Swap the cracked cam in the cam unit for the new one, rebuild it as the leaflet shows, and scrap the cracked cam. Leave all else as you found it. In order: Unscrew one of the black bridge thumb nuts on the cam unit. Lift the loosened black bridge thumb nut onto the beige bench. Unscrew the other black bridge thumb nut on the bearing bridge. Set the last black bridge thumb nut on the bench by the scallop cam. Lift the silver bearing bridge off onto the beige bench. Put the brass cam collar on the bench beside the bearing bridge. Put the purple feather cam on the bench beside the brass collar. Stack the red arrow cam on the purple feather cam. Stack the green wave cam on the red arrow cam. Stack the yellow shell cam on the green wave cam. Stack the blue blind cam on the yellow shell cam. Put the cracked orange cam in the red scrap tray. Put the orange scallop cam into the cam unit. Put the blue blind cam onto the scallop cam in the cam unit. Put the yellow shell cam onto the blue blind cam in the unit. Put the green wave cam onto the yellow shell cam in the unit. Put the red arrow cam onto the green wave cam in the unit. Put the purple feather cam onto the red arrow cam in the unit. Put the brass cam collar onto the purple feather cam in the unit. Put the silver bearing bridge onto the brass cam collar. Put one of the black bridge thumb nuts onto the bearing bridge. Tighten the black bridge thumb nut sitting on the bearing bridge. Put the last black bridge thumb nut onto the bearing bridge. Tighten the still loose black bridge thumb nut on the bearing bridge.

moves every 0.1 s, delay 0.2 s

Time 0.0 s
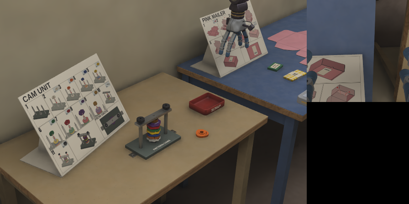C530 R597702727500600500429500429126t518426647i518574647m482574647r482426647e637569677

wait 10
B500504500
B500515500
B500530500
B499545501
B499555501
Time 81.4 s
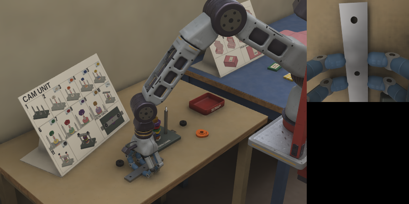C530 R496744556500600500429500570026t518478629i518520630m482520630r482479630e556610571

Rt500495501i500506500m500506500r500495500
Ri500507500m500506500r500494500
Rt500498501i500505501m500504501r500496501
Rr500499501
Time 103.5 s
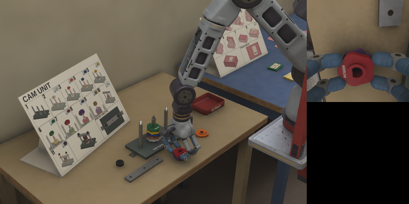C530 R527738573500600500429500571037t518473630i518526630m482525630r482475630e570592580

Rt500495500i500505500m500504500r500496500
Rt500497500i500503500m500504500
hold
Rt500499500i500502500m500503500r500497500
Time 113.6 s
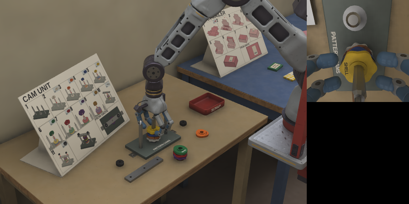C530 R504730596500600500428500570048t518468630i518532630m482532630r482468630e566595595

Rt500501500i500498500m500498500r500501500
Rt500505500i500495500m500495500r500505500
Rt500508500i500492500m500492500r500508500
Rt500510500i500489500m500489500r500511500
Rt500511500i500488500m500488500r500512500
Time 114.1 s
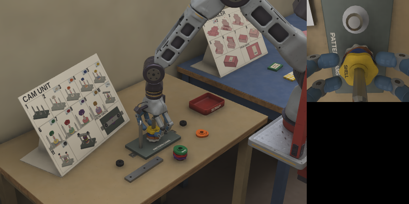C530 R504730596500600500428500570039t518473630i518528631m482528630r482472630e566595594

Rt500501500i500499500m500496500r500504500
Rt500499498i500496497m500497497r500503497
Rt500502496i500491494m500492494r500507495
Rt500503498i500492496m500493496r500507496
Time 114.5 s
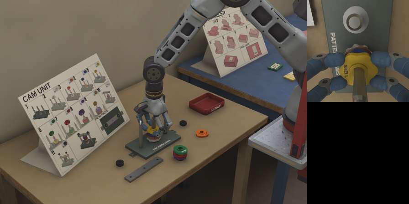C530 R504730596500600500428500570033t518475630i518524631m482524631r482477630e566595594

Rt500503499r500506498
Ri500494498
hold
hold
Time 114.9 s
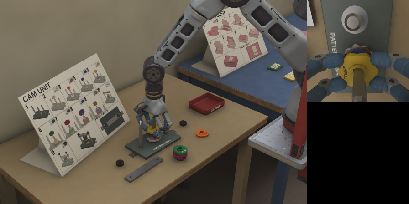C530 R504730596500600500429500570032t518476630i518523630m482523630r482477630e566595595

R500495500
R500489500
R500478500
R500469500
R500464500
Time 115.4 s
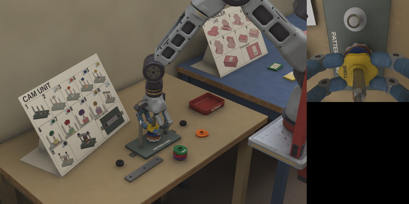C530 R504725596500600500428500570032t518476630i518523630m482523630r482477630e568593594

R502465499
R510476492
R520489483
R529503474
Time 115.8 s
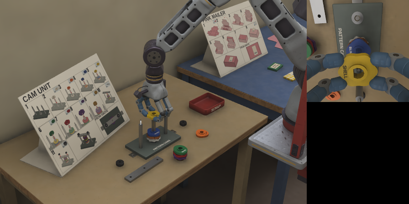C530 R506712595500600500429500570032t518476630i518523630m482523630r482477630e576586594

R535512469
R538518467
R537521468
R531521474r500506497
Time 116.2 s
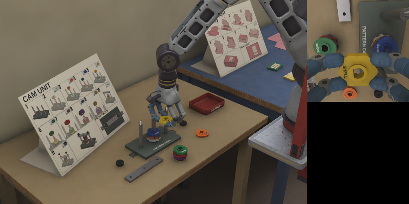C530 R521717581500600500428500570032t518476630i518523630m482523630r482477630e582582588

R523519480
R513512489
hold
hold
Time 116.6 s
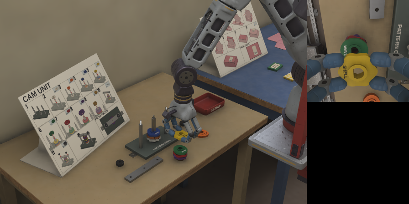C530 R529723574500600500428500570032t518476630i518523630m482523630r482477630e582582583

hold
R498508498
R496517496
R496521496
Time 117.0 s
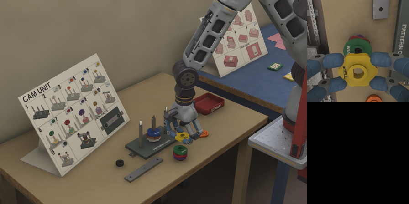C530 R529724574500600500429500570032t518476630i518523630m482523630r482477630e581583583

R497519497
R498514499
R499510500t500502499i500495499m500496499r500505499
Rt500501500i500498500m500499500r500502500
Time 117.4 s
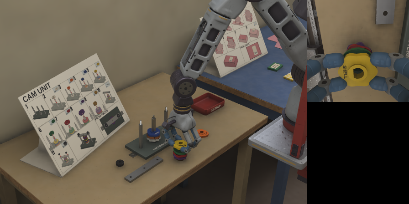C530 R528733573500600500428500570032t518476630i518523630m482523630r482477630e575588581

R500502500t500499500i500501500m500501500r500499500
hold
Rt500499500
Rt500499500i500501500m500501500r500499500
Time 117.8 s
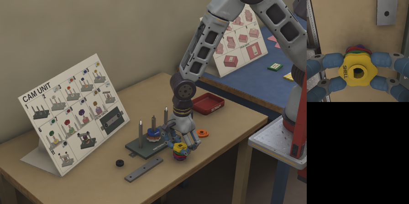C530 R528733573500600500428500570035t518474630i518525630m482524630r482475630e574589581

Rt500496500i500503500m500503500r500497500
Rt500494500i500505500m500505500r500495500
Rt500496500
Rt500499500
Rt500499500i500503500m500503500r500497500
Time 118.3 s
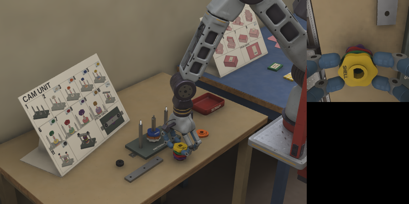C530 R528733573500600500428500570044t518469630i518529630m482529630r482471630e574589581

Rt500499501r500497501
Rm500502501
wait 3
R500492500
R499483501
R491474509
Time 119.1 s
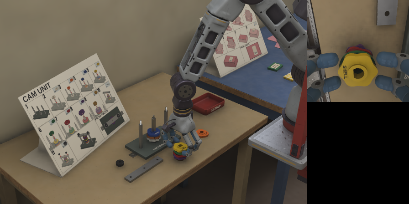C530 R528733573500600500428500570047t518468631i518531630m482532631r482468631e575588581

R482471518
R473469526
R468470531
R464473535
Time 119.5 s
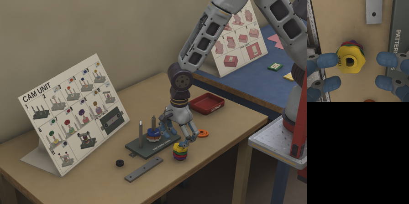C530 R523722578500600500428500570047t518468631i518531630m482532631r482468631e579584586

R465477535501501500500
R470488530
R477499522
R487514512500500500500
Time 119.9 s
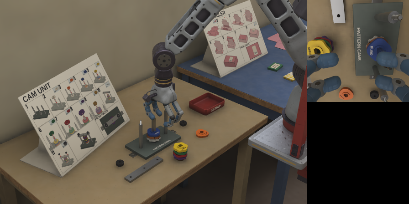C530 R509712592500600500429500570047t518468631i518531630m482532631r482468631e577585593

R495524504
R500531500
R501531499
R500530500
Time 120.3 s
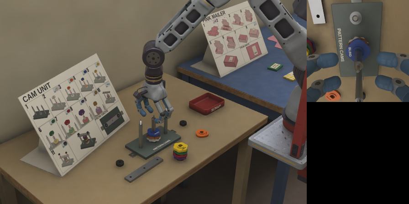C530 R504718596501600500429500571047t518468631i518532630m482532631r482468631e571591594

R500527500
R500520500
R500512500
hold
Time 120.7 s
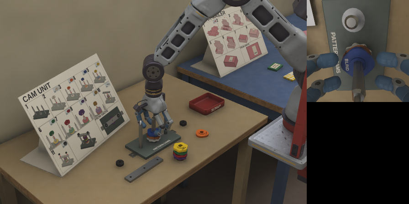C530 R504730596501600500429500571047t518468631i518532630m482532631r482468631e565596594

hold
hold
R500500500t500503500i500497501m500497500r500503500
Rt500506500i500493501m500494500r500507500
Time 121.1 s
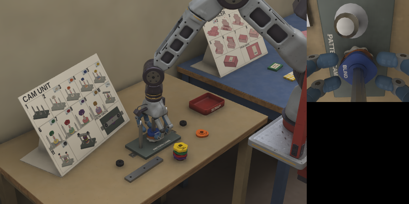C530 R504732596500600500429500571047t518468631i518532630m482532631r482468631e564597595

Rt500509500i500490500m500491500r500510500
Rt500511500i500489500m500489500r500511500
Rt500510500m500489500r500511500
Rt500497499i500499499m500499499r500501499
